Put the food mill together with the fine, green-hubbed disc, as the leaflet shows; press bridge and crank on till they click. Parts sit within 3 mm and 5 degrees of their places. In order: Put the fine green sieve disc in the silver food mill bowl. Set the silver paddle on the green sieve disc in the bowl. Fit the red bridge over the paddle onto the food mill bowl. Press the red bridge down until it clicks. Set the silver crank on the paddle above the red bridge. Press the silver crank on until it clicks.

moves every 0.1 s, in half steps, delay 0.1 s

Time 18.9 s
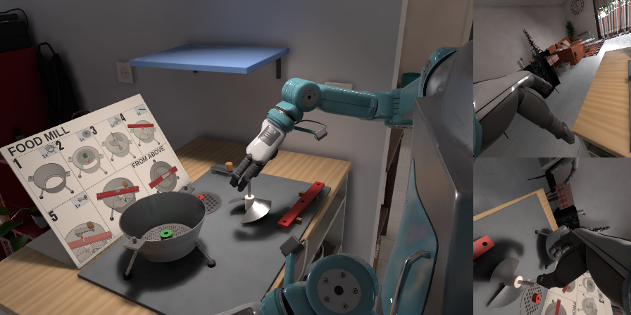C526 R502605439459588525446498416054t515512625i521581625m504582625e600576466 L481610328463590523589527538096t515512623i521394624m504394625e545616272

R532514518
R516508509e521498494
Re508494500
R501500502
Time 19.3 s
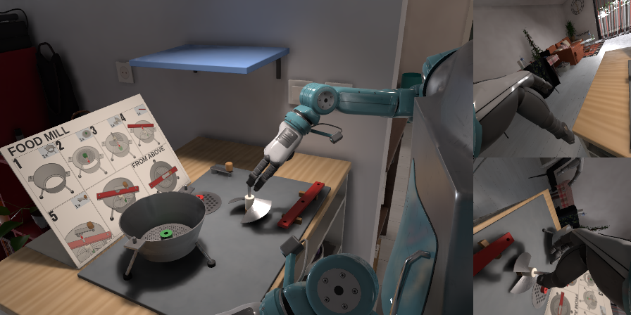C526 R510608443457587526445498416054t515512625i521581625m504582625e611574464 L481610328463590522589527538096t515512623i521394624m504394625e545616272

hold
R499504502t500504500i500498500m500498500
R488524507t500507500i500495500m500495500
R475548515499502498500m500495500
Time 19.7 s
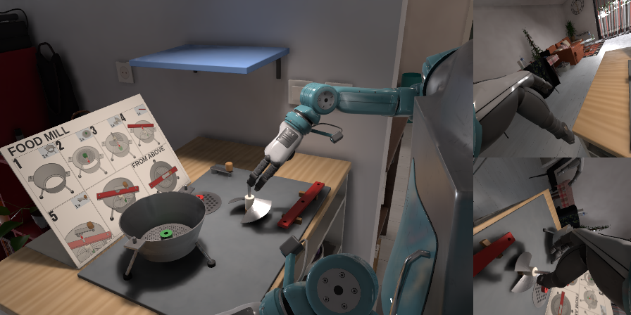C526 R510608443458587526445498417052t515514625i521581625m504581625e610574464 L481610328463590522589527538096t515512623i521394624m504394625e545616272

R469558520499502496500t500505500i500495500m500495500
R470558518499502496500t500504500i500495500m500495500
R477546514t500504500i500495500m500495500
R485532508501500498500t500504500i500495500m500495500
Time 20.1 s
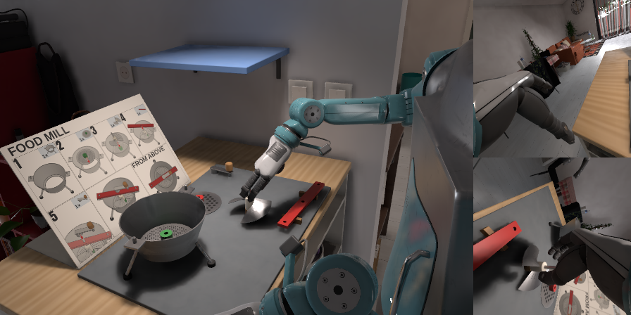C526 R504619447460588526444499417040t515520625i521575625m504575625e605577464 L481610328463590522589527538096t515512623i521394624m504394625e545616272

R492518506t500505500i501496500m500495500
R495510503t500505500i501495500m500495500
Rt500505500i500496500m500495500
Rt500505500i500496500m500495500
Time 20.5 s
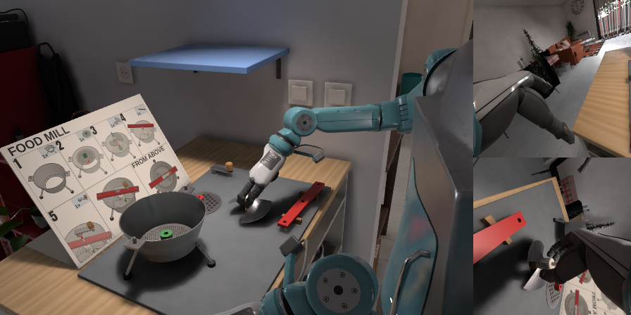C526 R502624448461588526444500417029t515525625i521569625m504569625e603580464 L481610328463590522589527538096t515512623i521394624m504394625e545616272

Rt500505500i500495500m500495500
Rt500505500m500495500
Rt500503500i500495500m500495500
Rt500504498i500498499m500499499
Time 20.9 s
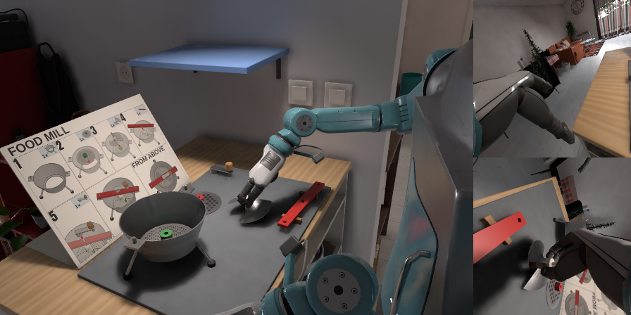C526 R502624448461588526444500417020t515529625i521564625m504563626e603580463 L481610328463590522589527538096t515512623i521394624m504394625e545616272

Rt501512496i499494498m500497498
Rt502520493i499491496m500495497
Rt502520493i499489496m500493497
Rt501519494i500488496
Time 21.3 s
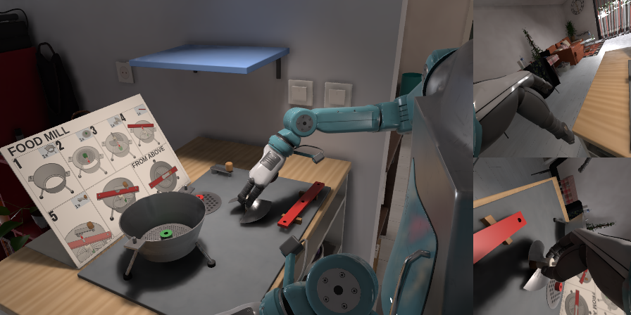C526 R502624448461588526444500417017t516531624i521564625m504563625e603580463 L481610328463590522589527538096t515512623i521394624m504394625e545616272

Rt500513497i500491498m501495498
Rt500512497i500492498
R500498500i499492498
R500480500500502500500
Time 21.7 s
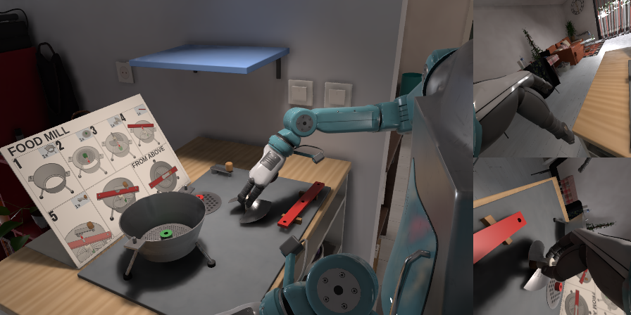C526 R502624448461588526444500417017t516531624i522563625m504563625e603580463 L481610328463590522589527538096t515512623i521394624m504394625e545616272

R500456500
R500434500500504500500
R500420500498508499500t501514495
R498408499498510499500t501516495i499490497m500494498e489468517
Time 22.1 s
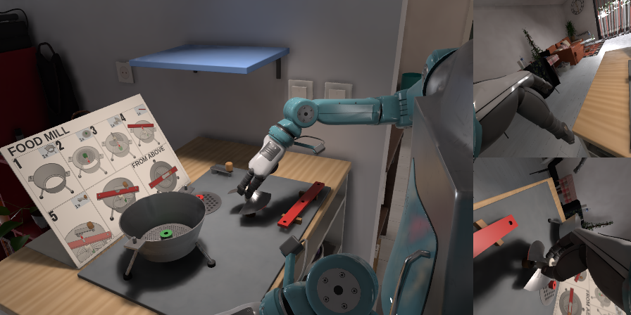C526 R502616448462588527442500418017t516531624i521563625m504563625e602576466 L481610328463590522589527538096t515512623i521394624m504394625e545616272

R495402496499512498500t501518494i499489496
R486410490499512498500t501518494i499488496m500493497
R475426480498514499500
R456448466498514499500
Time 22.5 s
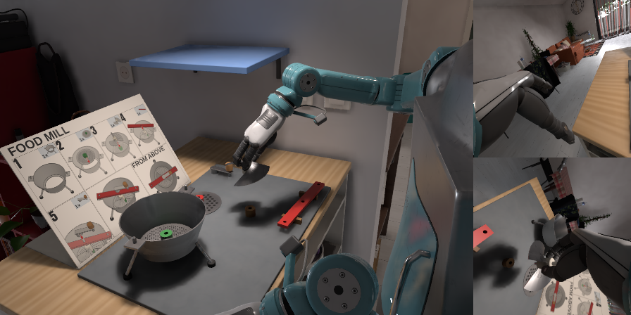C526 R501596447465589529436500423016t516532624i521563625m504563625e598569470 L481610328463590522589527538096t515512623i521394624m504394625e545616272

R441466453498514499500
R425482442498514499500
R417494435498514499500
R414500430500512500500
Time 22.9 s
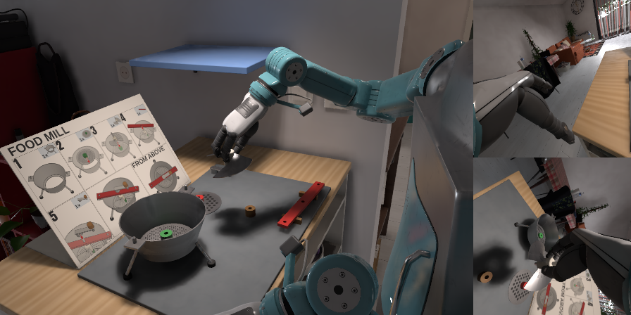C526 R489589438469590532428500431016t516532624i521563625m504563625e578574468 L481610328463590522589527538096t515512623i521394624m504394625e545616272

R414504430500512500500
R416508431500514500500
R420510434498514499500
R429510443498510499500
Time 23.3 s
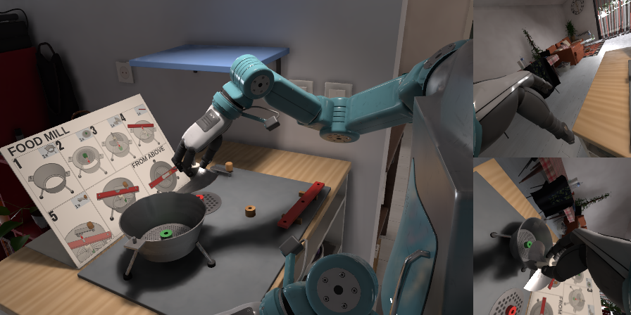C526 R469590422474590534420501439016t516532624i521563625m504563625e549580453 L481610328463590522589527538096t515512623i521394624m504394625e545616272

R441508453499508502500
R458506466499506502500
R473502479499504502500
R488502490
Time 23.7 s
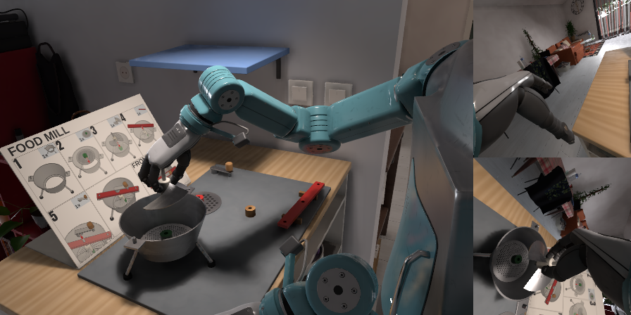C526 R458591414477591535417501444016t516532624i521563625m504563625e541580446 L481610328463590522589527538096t515512623i521394624m504394625e545616272

hold
R500500500
hold
R500502500
R499522502498498499500
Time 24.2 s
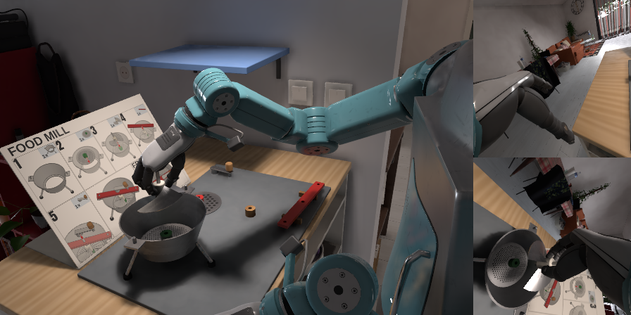C526 R457592413476590535417500444016t516532624i521563625m504563625e540581445 L481610328463590522589527538096t515512623i521394624m504394625e545616272

R498548501496494499500t500518494
R498564501498492499500
R498564501498494499500
R499554502
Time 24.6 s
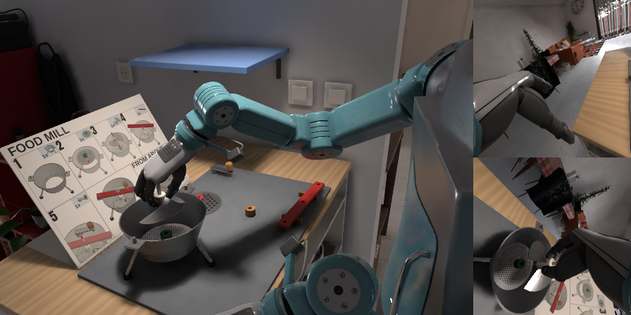C526 R456602413475591533419500441016t515532624i521563625m504563625e544585445 L481610328463590522589527538096t515512623i521394624m504394625e545616272

R500546500500498500500
R500536500
R500526500
R502518501
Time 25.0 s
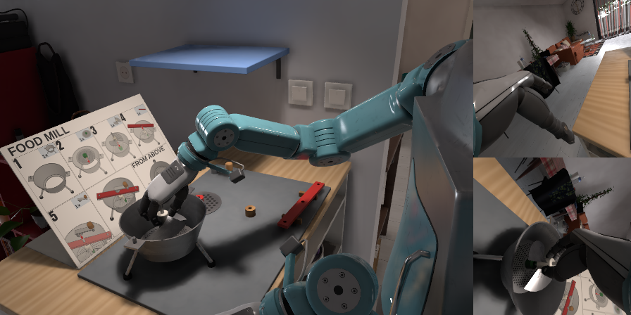C526 R456610413475591533420500440016t515532624i521563625m504563625e546588444 L481610328463590522589527538096t515512623i521394624m504394625e545616272

R500514500
R500510500
R500506500
R500504500
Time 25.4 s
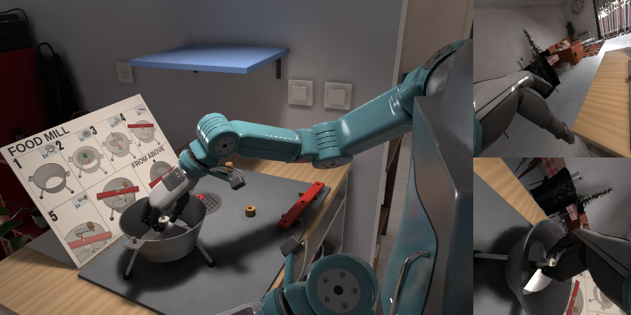C526 R456614413475591533420499440016t515532624i521563625m504563625e547589444 L481610328463590522589527538096t515512623i521394624m504394625e545616272

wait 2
R500500500t500510497i500494498m500496499
Rt500501500i500499500m500499500
R500498500t500499500i500501500m500501500
Rt500499500i500502500m500502500
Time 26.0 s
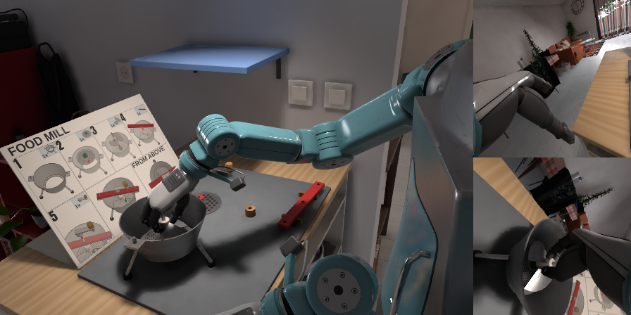C526 R456614413475591533420499440020t515530624i521564625m503564625e547589444 L481610328463590522589527538096t515512623i521394624m504394625e545616272

R500496500t500498500i500502500m500502500
R500490500t500498500i500503500m500503500
R500470500496504501500t500492500i500508500m500508500
R502452501494508500500t500487500i500513500m500513500
R507440506489514501500t500486500i500513500m501514500
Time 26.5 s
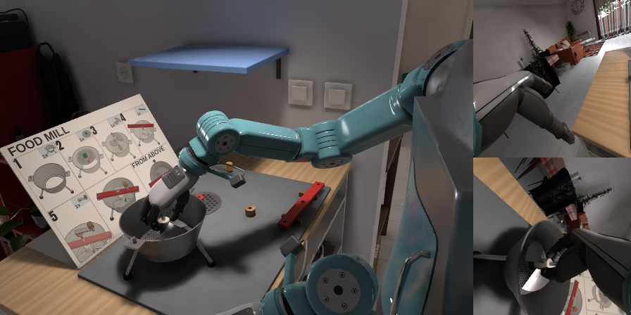C526 R456611413475592532419499441026t515527624i521568625m503567625e547588444 L481610328463590522589527538096t515512623i521394624m504394625e545616272

R516438511485518502500t500490500
R532448520480522502500
R546460526478526504500
R562476535476528503500
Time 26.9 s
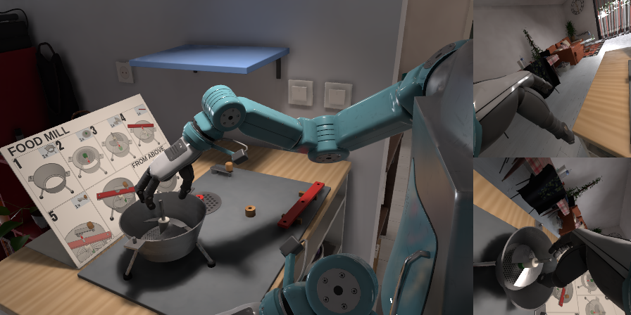C526 R461598415478595523412490454053t515513625i521581625m504581626e550587448 L481610328463590522589527538096t515512623i521394624m504394625e545616272

R575488541476528503500
R582498546476528503500e589522529
R586500547476528503500
R584504546476528503500
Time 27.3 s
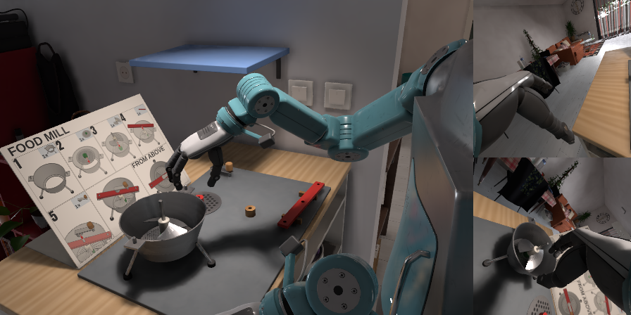C526 R477596424478597511405481476053t515513625i521581625m504581626e568591454 L481610328463590522589527538096t515512623i521394624m504394625e545616272

R584508546476528503500
R582516546476528503500
R580522545477528501500e618506496
R579532544477528501500e618512475
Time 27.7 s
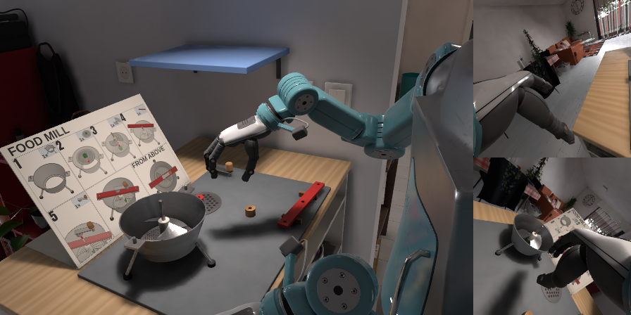C526 R493597432476597499403476497053t515513625i521581625m504581626e587591457 L481610328463590522589527538096t515512623i521394624m504394625e545616272

R577540542476528503500e618518454
R577542542476528503500
R579544543477528501500
R579546543477530501500
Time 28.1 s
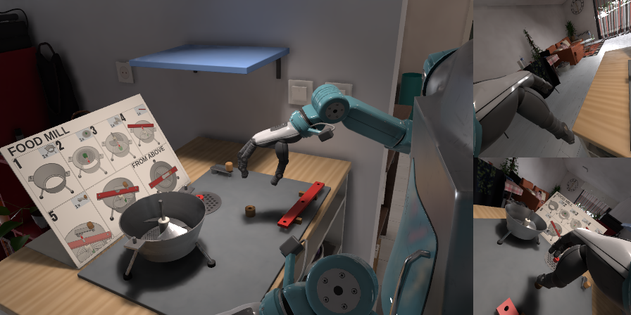C526 R509604440472595487406475522053t515513625i521581625m504581626e612595448 L481610328463590522589527538096t515512623i521394624m504394625e545616272

R579546543477530501500
R577544542476528503500
R575542541478526504500
R566538537480524502500
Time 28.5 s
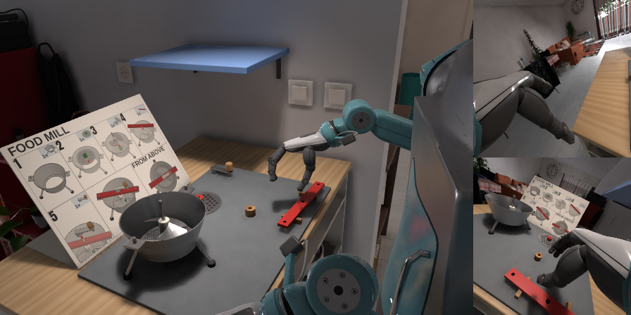C526 R526614449466591477413479545053t515513625i521581625m504581626e631595431 L481610328463590522589527538096t515512623i521394624m504394625e545616272

R554530529485520502500
R536522519489514501500
R524514511492508500500
R511508505
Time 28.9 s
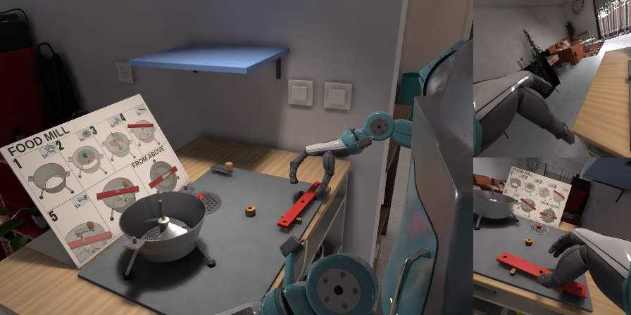C526 R538620455460587472421483559053t515513625i521581625m504581626e639593421 L481610328463590522589527538096t515512623i521394624m504394625e545616272

R504502501
R500500500
hold
R498502499501500498500t500504500i500497500m500497500
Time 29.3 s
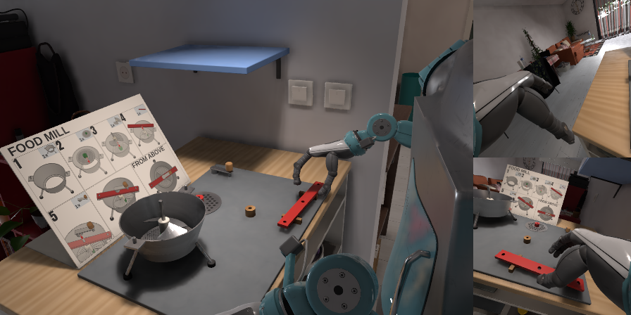C526 R539621455460587470422485561053t515513625i521581625m504581626e640592420 L481610328463590522589527538096t515512623i521394624m504394625e545616272

R489512495503498489500t500506500i500495500m500495500
R480522490505494476500t500506500i500495500m500495500
R478528491506492473500t500505500i500495500m500495500
R480530492505494476500t500504500i500495500m500495500
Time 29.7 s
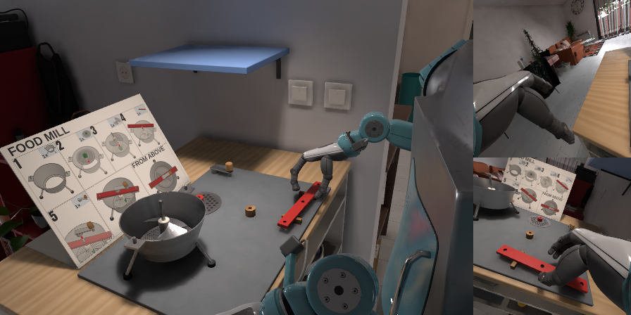C526 R537624454471591472419492558043t515518625i521576625m504577625e637593424 L481610328463590522589527538096t515512623i521394624m504394625e545616272

R486526492505496483500t500504500i500495500m500495500
R492520493503498490500t500504500i500495500m500495500
R495514496t500505500i500495500m500495500
R496508499t500505500i500495500m500495500
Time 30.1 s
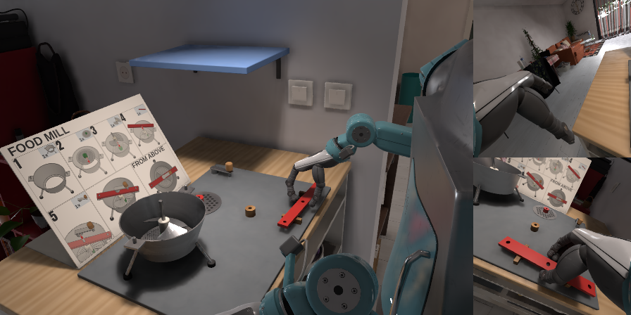C526 R535630453481595473417500556033t515523625i521570625m504571626e632595430 L481610328463590522589527538096t515512623i521394624m504394625e545616272

R499504498t500505500i500495500m500495500
R501502498t500505500i500495500m500495500
Rt500505500i500495500m500494500
Rt500503499i500499499m500499499
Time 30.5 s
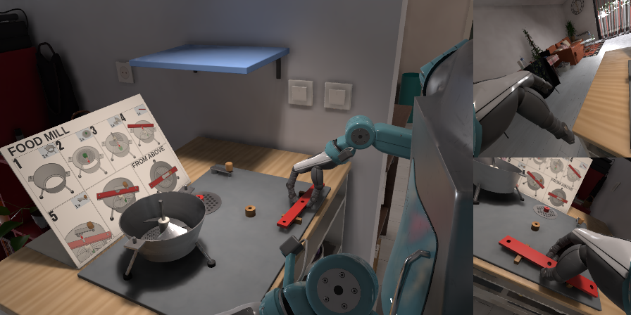C526 R534630452481595473417499556023t515527625i521565626m504565626e632595430 L481610328463590522589527538096t515512623i521394624m504394625e545616272

Rt500509498i500496499m500498499
Rt501514496i500493498m500497498
Rt501515495i499491497m500495498
Rt501515496i499490497m500494498
hold
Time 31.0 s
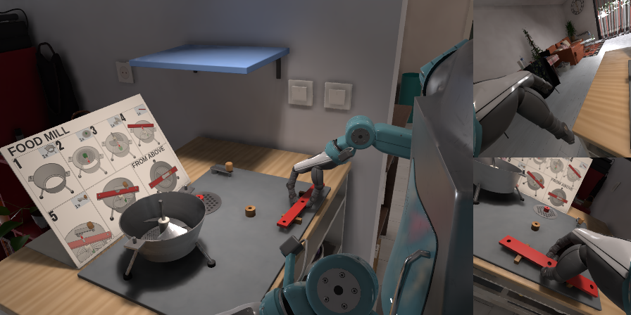C526 R534630452481595473417499556021t515529624i521565625m504565625e632595429 L481610328463590522589527538096t515512623i521394624m504394625e545616272

hold
R491476495501498498500t501515496
R478450489
R467432484500496500500
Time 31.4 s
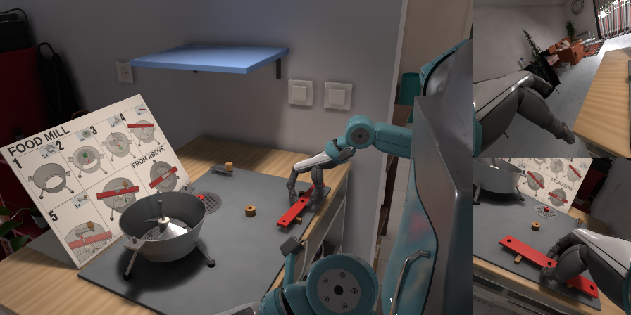C526 R534629452482595473417500556021t515528624i521564625m504565625e631595431 L481610328463590522589527538096t515512623i521394624m504394625e545616272

R460426480500494500500
R451422475500494500500
R442424472500494500500
R434432468500494500500
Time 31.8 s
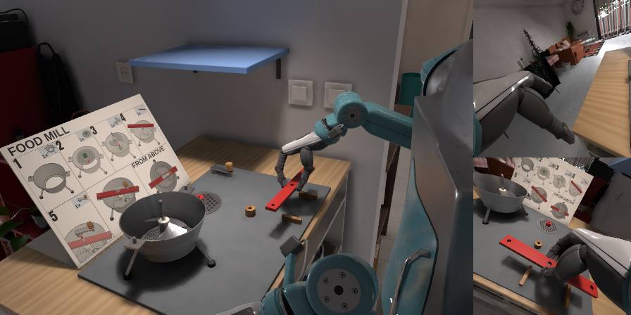C526 R525613448483595473415500553021t515528624i521564625m504565625e622594442 L481610328463590522589527538096t515512623i521394624m504394625e545616272

R427444464498494499500
R420458459498492501500e395486550
R415470458499492502500e388494531
R409476454499494502500e383502513
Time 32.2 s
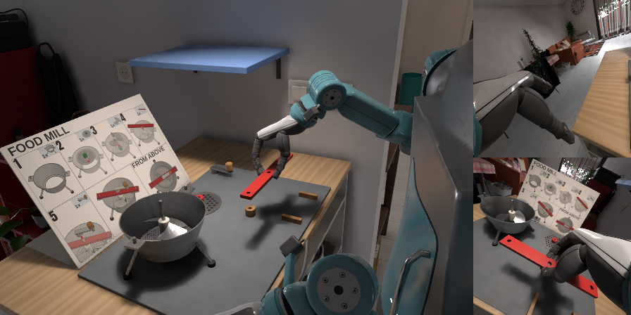C526 R508601439485595472412500548021t515528624i521564625m504565625e596591457 L481610328463590522589527538096t515512623i521394624m504394625e545616272

R406478453499494502500e380506497 L500500500
R406480451499492502500e382508483
R406482451499492502500
R406484451499494502500
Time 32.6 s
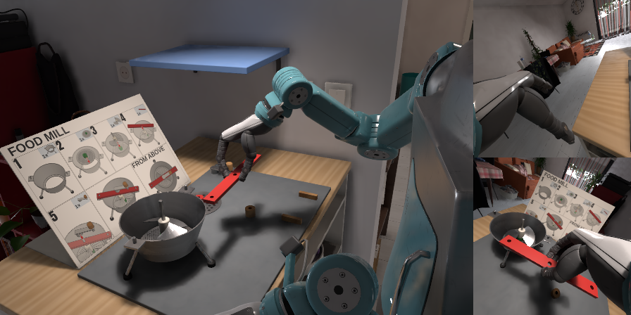C526 R491597431486595471410500544021t515528624i521564625m504565625e577591456 L481610328463590522589527538096t515512623i521394624m504394625e545616272

R406488451499494502500
R408494452499494502500
R413498455501494502500
R424502462501494502500
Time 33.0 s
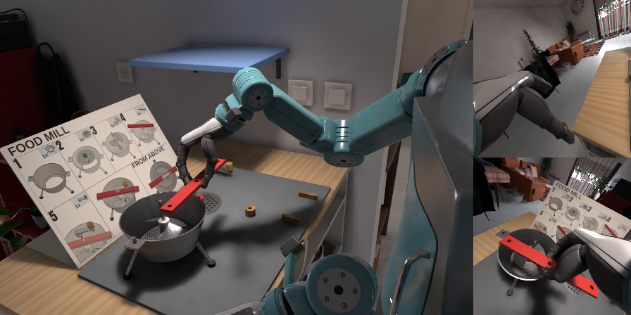C526 R471595420488595470408501540021t515528624i521564625m504565625e555591449 L481610328463590522589527538096t515512623i521394624m504394625e545616272

R438506469499496502500
R456506479499498502500
R473504486500498500500
R487502494
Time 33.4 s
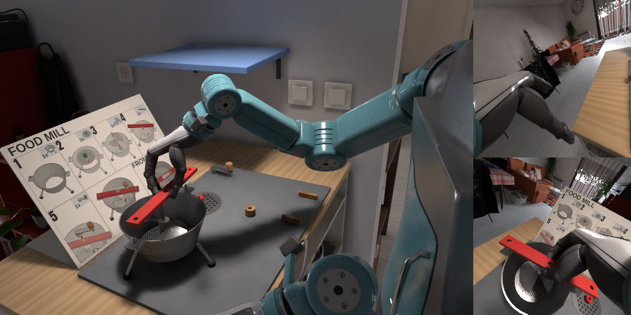C526 R457596414488595470407500537021t515528624i521564625m504565625e544588442 L481610328463590522589527538096t515512623i521394624m504394625e545616272

hold
R500500500499500502500
hold
hold
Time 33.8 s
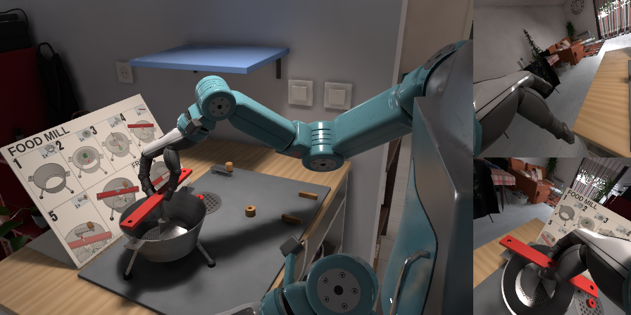C526 R455596413488595470407500536021t515528624i521564625m504565625e543588441 L481610328463590522589527538096t515512623i521394624m504394625e545616272

R501506502
R503510503499498502500
R503510503
R501510502
